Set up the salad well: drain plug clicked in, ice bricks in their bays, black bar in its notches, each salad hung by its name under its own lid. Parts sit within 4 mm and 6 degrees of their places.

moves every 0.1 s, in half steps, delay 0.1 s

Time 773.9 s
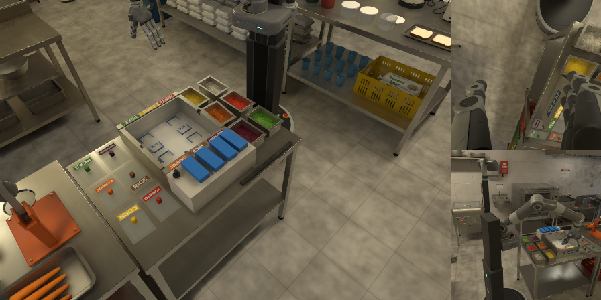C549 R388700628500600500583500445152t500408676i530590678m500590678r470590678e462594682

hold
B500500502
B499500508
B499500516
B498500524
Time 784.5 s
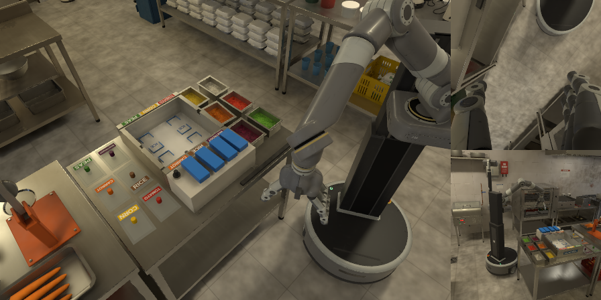C549 R543699372500600500595500469152t500408676i530590678m500590678r470590678e603594444

B559497430
B562496426
R500500500 B564496422
B565495422
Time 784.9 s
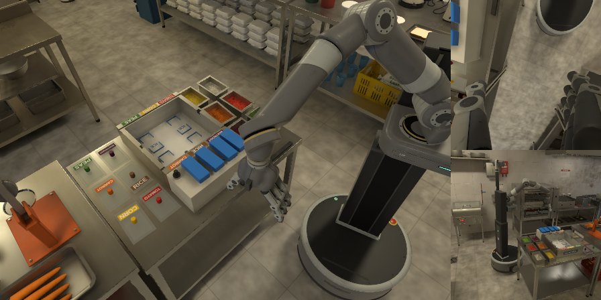C549 R514699380500600500585500448152t500408676i530590678m500590678r470590678e589594437

B566495421
B566495422
B564495424
B561496427
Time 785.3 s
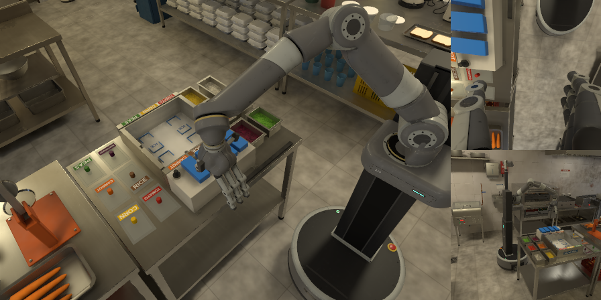C549 R485700395500600500570500429152t500408676i530590678m500590678r470590678e572594433

B559496431
B555496435
B549497442
B543497450
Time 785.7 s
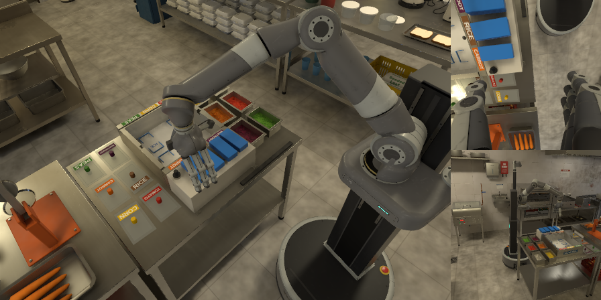C549 R463700414500600500554500416152t500408676i530590678m500590678r470590678e556594433

R503498500 B536498457
B530498466
B523499475
R501500499 B515499486
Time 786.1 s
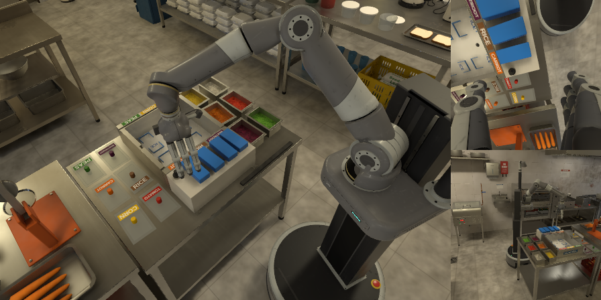C549 R453700428500600500542500409152t500408676i530590678m500590678r470590678e546594435

R501498496 B506499494
B503499493
B506499483
B512499470
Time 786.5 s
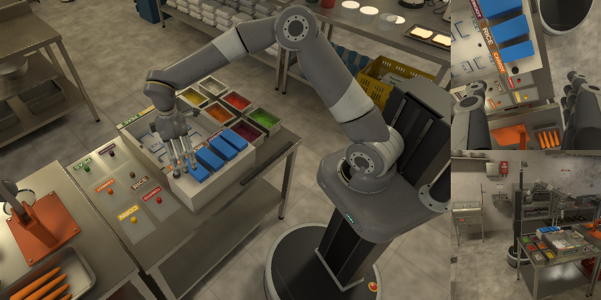C549 R451699432500600500539500408152t500408676i530590678m500590678r470590678e543594435

R497504503 B518499460
B524498452
B528498444
R499500502 B530498440
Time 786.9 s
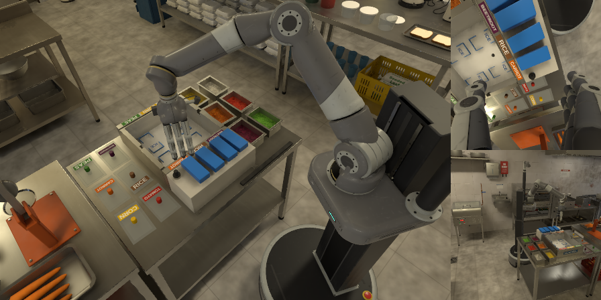C549 R450699451500600500526500403152t500408676i530590678m500590678r470590678e541594441

B532498435
B534498431
B534498430
B532498433
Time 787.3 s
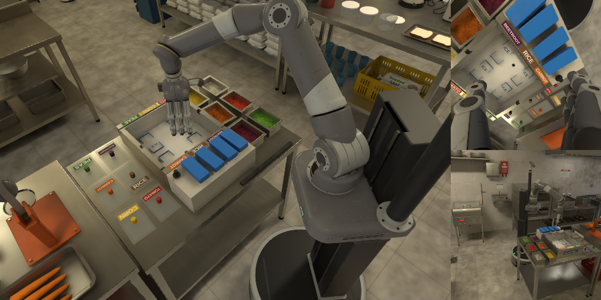C549 R451699480500600500505500400152t500408676i530590678m500590678r470590678e539594450

B529498438
B526498445
B522499455
B517499467
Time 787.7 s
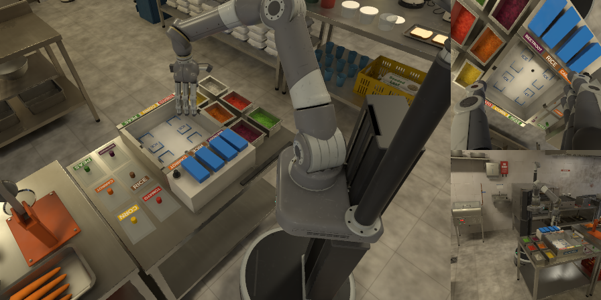C549 R458700506500600500485500401152t500408676i530590678m500590678r470590678e539594460

B511499477
R500498498 B505499488
R499498496
hold
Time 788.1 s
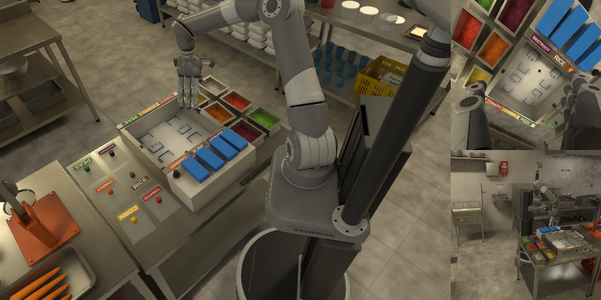C549 R460700513500600500480500402152t500408676i530590678m500590678r470590678e538594463

hold
hold
hold
hold
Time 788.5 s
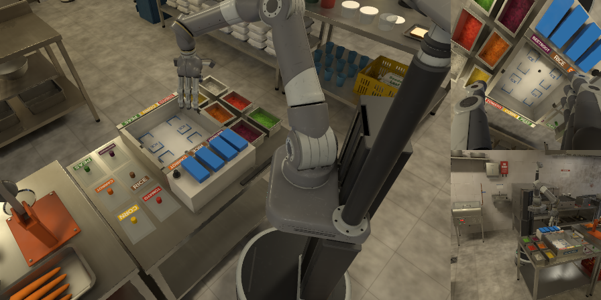C549 R460699512500600500480500402152t500408676i530590678m500590678r470590678e538594463

hold
R496496485t500501500i500499500m500499500r500499500 B500500500
R492494469t500510500i500490500m500490500r500490500
R485504440500502500500t500512500i500488500m500488500r500488500
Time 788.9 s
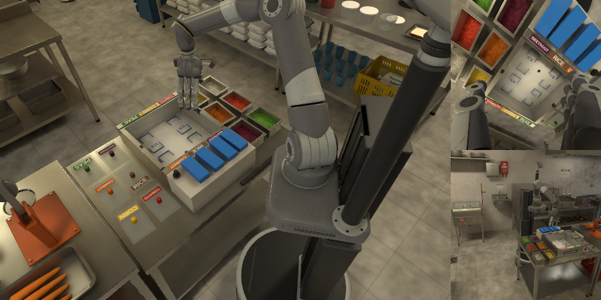C549 R460699511500600500479500402152t500408676i530589678m500589678r470589678e538594463

R478520417498502500500t500511499i500489499m500489499r500489499
R472532400496502501500t500508499i500490499m500490499r500490499
R471540392496504501500t500507500i500489500m500489500r500489500
R471546390494504501500t500507500i500488500m500488500r500488500e481498490
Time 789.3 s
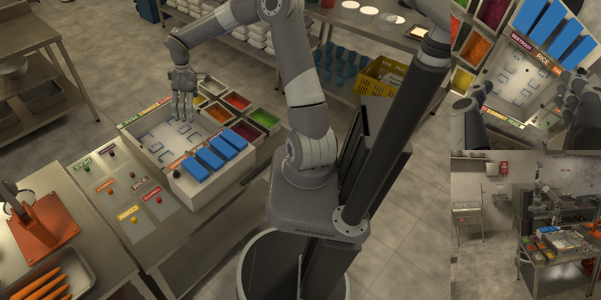C549 R455704492499600498478498403129t500421676i530574678m500574678r470574678e536590458

R471548390494504501500t500507500i500488500m500488500r500488500e476504495
R471550392494504501500t500507500i500488500m500488500r500488500e470504494
R471550392494504501500t500508499i500488500m500488500r500488500e465506494
R473552392496504501500t500508499i500488500m500488500r500488500e461510493
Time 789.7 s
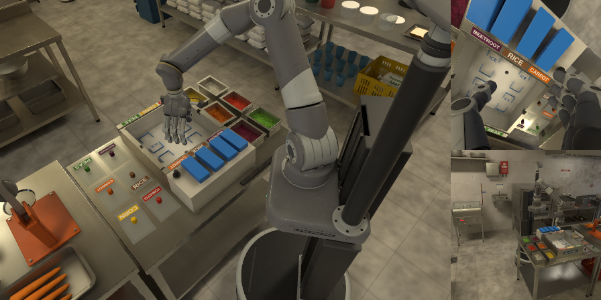C549 R448717464499600494474494404105t500430676i530558678m500558678r470558678e528590455

R473552394496504503500t500509499i500488500m500488500r500488500
R475546406t500510500i500488500m500488500r500488500
R481538423498502502500t500511500i500488500m500488500r500488500
R487526446t500511500i500488500m500488500r500488500
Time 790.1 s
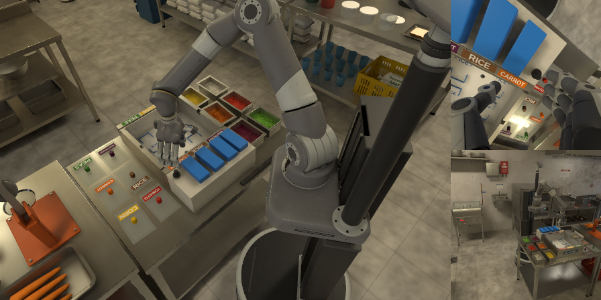C549 R443726445498600492472492404084t500439676i530546678m500546678r470546678e521592453

R492516467t500511500i500488500m500488500r500488500
R496508481t500512500i500488500m500488500r500488500
R497504490t500512500i500489500m500489500r500489500
Rt500512500i500495500m500495500r500495500
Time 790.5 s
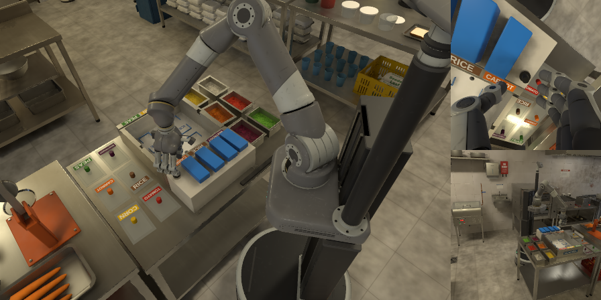C549 R441729438497600492471492405058t500451676i530532678m500532678r470532678e516593451

Rt500512500i500496500m500496500r500496500
Rt500512500
Rt500512500
Rt500507498i500495499m500495499r500495499
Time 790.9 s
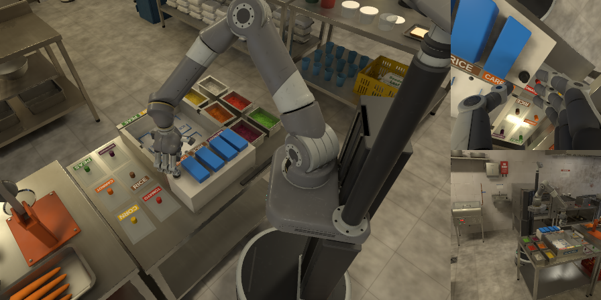C549 R441729438497600492471492405040t500464676i530527678m500527678r470527678e515594451

Rt500502500i500499500m500499500r500499500
Rt500505499i500498499m500498499r500498499
Rt500513497i500495499m500495499r500495499
R500508500t500501500i500501500m500501500r500501500
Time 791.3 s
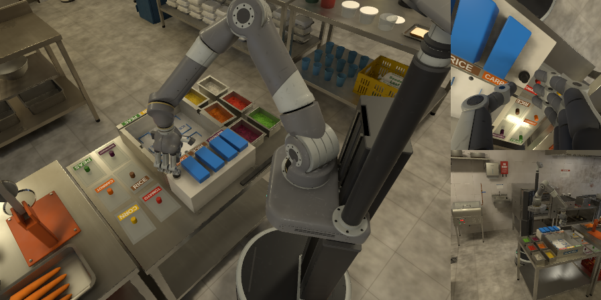C549 R441729438497600492471492405031t500470675i530524677m500524677r470524677e515594452

R500522498t500499501i500503501m500503501r500503501
R500534498
R500538498
R500536498i500501500m500501500r500501500
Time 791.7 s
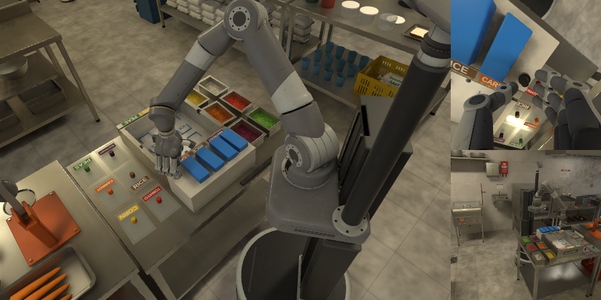C549 R441736438497600492471491405031t500472675i530526678m500526678r470526678e512597453

R502532500500500500500
R500520500t500504500i500495500m500495500r500495500
hold
Rt500504500i500495500m500495500r500495500
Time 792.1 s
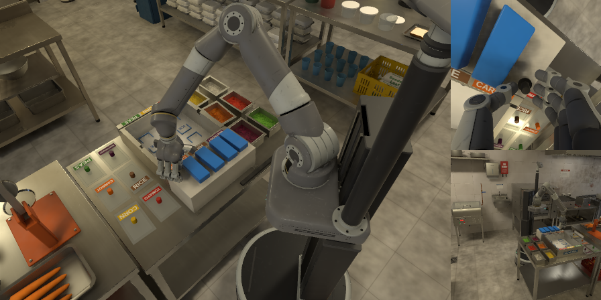C549 R441741438498600492471491405029t500473676i530525678m500525678r470525678e510599454

R500500500t500504500i500495500m500495500r500495500
Rt500504500i500495500m500495500r500495500
R500500500t500504500i500495500m500495500r500495500
Rt500504500i500495500m500495500r500495500
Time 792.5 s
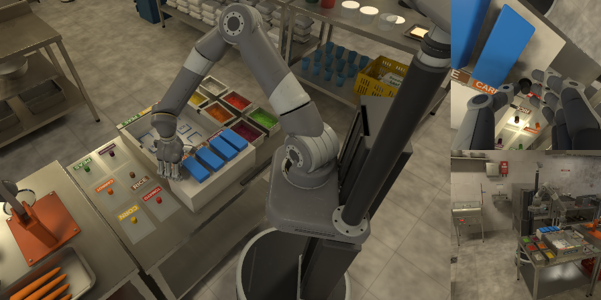C549 R441741438497600492471491405018t500478676i530519678m500519678r470519678e510600454

Rt500504500i500495500m500495500r500495500
Rt500505498i500498499m500497499r500498499
Rt500517493i500492497m500490496r500492497
Rt500528486i500487494m500484493r500487494
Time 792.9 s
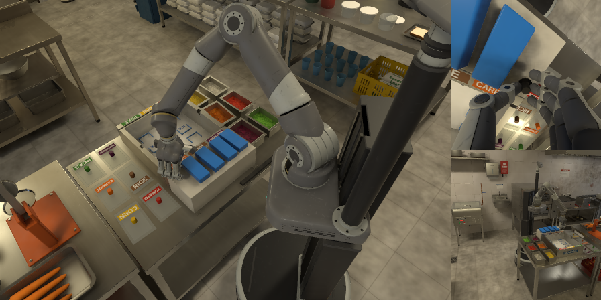C549 R441741438497600492471491405014t500480676i530514678m500517679r470514678e510599454

Rt500528485i500487494m500482492r500487494
R500492500t500526487i500490496m500478491r500490496
R500478498t500522489m500475490
R500468514t500518492i500498500m500472489r500498500
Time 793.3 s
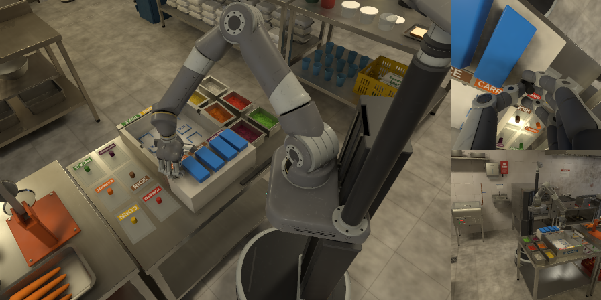C549 R441739438497600492471492405011t500488672i530501672m500522680r470501672e510599454

R501466542t500516493i500500501r500500501
R500472577t500514494i500501501m500472490r500501501
R501484601t500513494i500502501m500476491r500502501e533518540
R502498613t500511495i500502501m500478492r500502501
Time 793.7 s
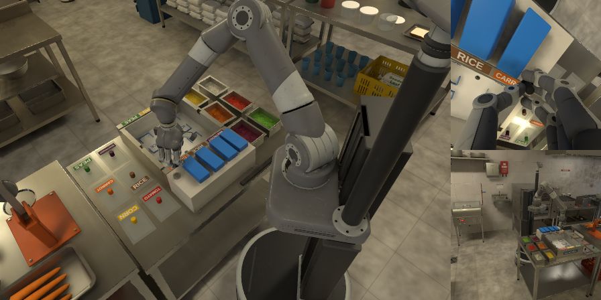C549 R441733450497600492471492405011t500488673i530500673m500522680r470500673e516597455

R501510619t500509497i500503502m500479493r500503502
R499526617t500508497i500503502r500503502
R500542611t500507497i500503501m500478492r500503501
R501560601t500507498i500502501m500481494r500502501
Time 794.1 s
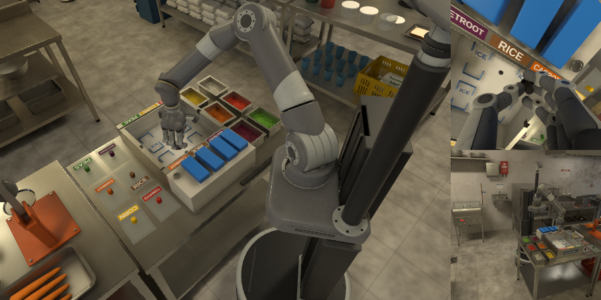C549 R442737476498600491471491405012t500487674i530503674m500522680r470503674e520605466

R501578587t500506498i500502501m500482494r500502501
R500584563t500506498i500502501m500481493r500502501
R499582538t500506498m500484494
R500566518t500505498i500502501r500502501
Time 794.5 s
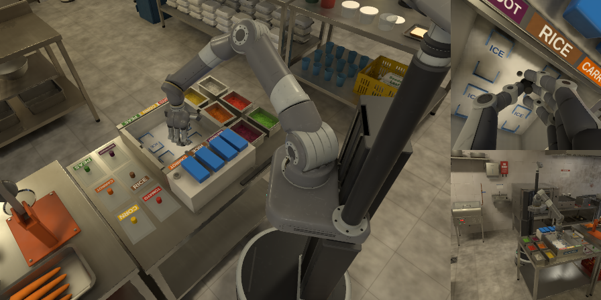C549 R442756493498600491471491405012t500485675i530505675m500520680r470505675e516624475

R499546506t500505498i500502501m500485495r500502501e495534511
R500526502t500505498
R502514500t500505498m500484494
R500506498
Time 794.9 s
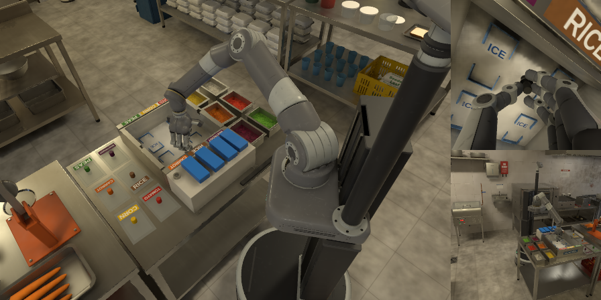C549 R442763495498600491471491405013t500483676i530507676m500519680r470507676e515630477

hold
hold
Rt500508497m500484494
hold
hold
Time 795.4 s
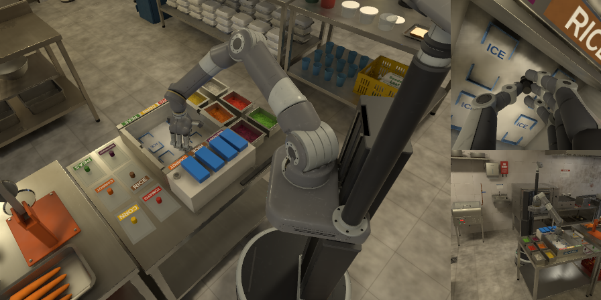C549 R442763494497600492471491405012t500483676i530507676m500518679r470507676e515630477

R500510502
R500520504500500498500
R500524504
R498520500
R498514498
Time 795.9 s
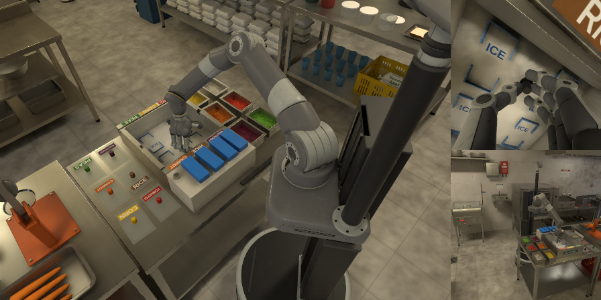C549 R442767495498600492471492405012t500483676i530507676m500518679r470507676e514633477

R500510500
R500508500
hold
hold
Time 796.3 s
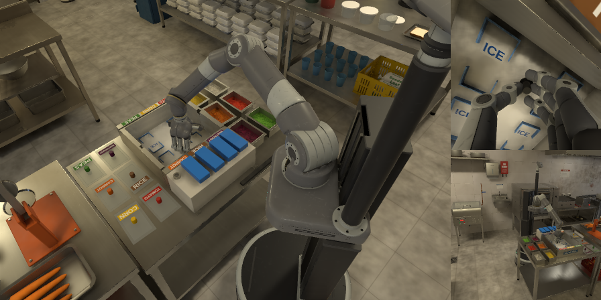C549 R442769495498600492471492405012t500483676i530507676m500518679r470507676e513634478

hold
R500510500
R500522500
R500528500
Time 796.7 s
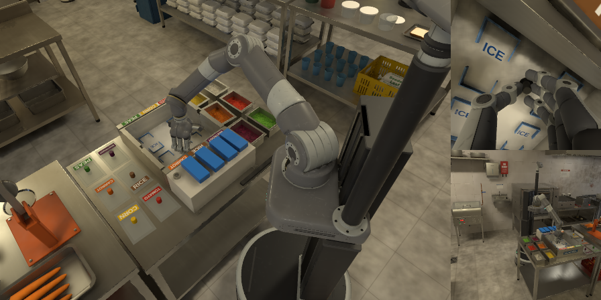C549 R442770495498600492471492405012t500483675i530507676m500518679r470507676e513635478

R500530500t500512496i500499500m500488497r500499500
R500532498t500513495i500498499m500486496r500498499
R498536498t500514494i500497499m500485496r500497499
hold
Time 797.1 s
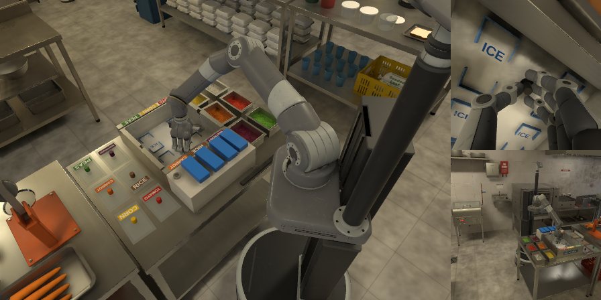C549 R442771495498600492471492405012t500484675i530507676m500520679r470507676e513636478

Rt500514494i500498499m500483496r500498499
R499534496t500515494
Rt500516494i500499499m500482496r500499499
R499532496i500499499r500499499
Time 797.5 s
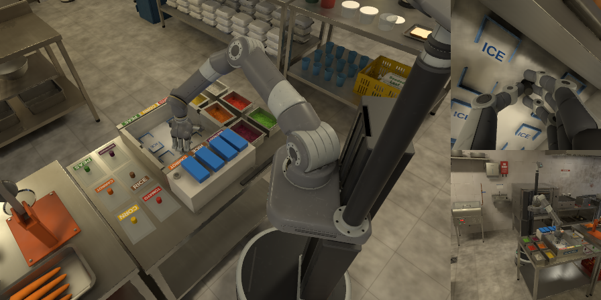C549 R442771495497600491471491405012t500486674i530504675m500521678r470504675e513637478

R499518496
R499504496
R499498494
R499494494t500514494i500501501r500501501
R499494496500500500500t500513494m500484495
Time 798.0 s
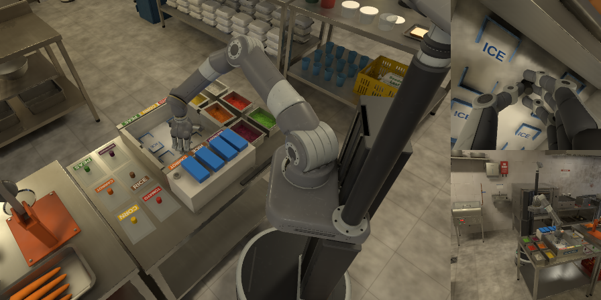C549 R442771495498600492471491405012t500486675i530503674m500520679r470503674e513635478

Rt500511495i500502502m500486496r500502502
Rt500510496i500503501m500487496r500503501
Rt500508496i500503501m500488496r500503501
Rt500506498m500491498
R499498496t500502499i500499500m500497499r500499500
